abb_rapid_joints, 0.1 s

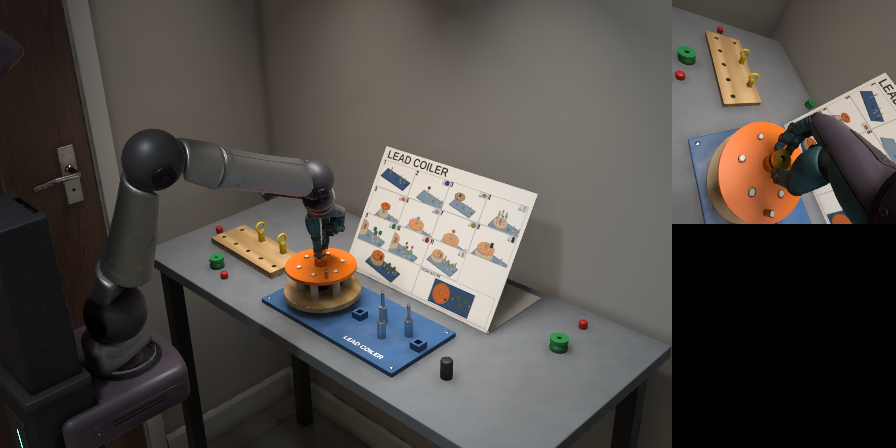R joints 68 24 60 102 12 45 -63, 511 -59 935, -1 0 -100, 76 65 -1, 21, tips 14 28 124, 25 64 125, 6 65 124, -10 40 61, -21 39 55. Torso joints 544. Base. Camera -463 -1225 1733, 59 68 -44, 74 -68 -5
MoveAbsJ [68.4,24.2,59.8,101.5,12.4,44.7,-62.8], vmax, fine, tool0;
g_MoveTo 21.4;
Set_thumb [14.1,28.4,124.3];
Set_index [24.7,64.4,125.2];
Set_middle [5.9,65.2,124.4];
Set_ring [-10.0,39.8,61.1];
Set_little [-20.7,39.2,55.0];
Set_torso [543.6];
Set_base [0.0,0.0,0.0];

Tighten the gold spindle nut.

MoveAbsJ [60.9,11.4,50.4,110.1,12.4,29.5,-34.5], vmax, fine, tool0;
g_MoveTo 6.4;
Set_thumb [18.7,56.5,113.9];
Set_index [21.8,50.6,120.5];
Set_middle [5.5,53.3,119.3];
Set_ring [-10.0,40.4,58.3];
Set_little [-20.8,39.2,53.2];
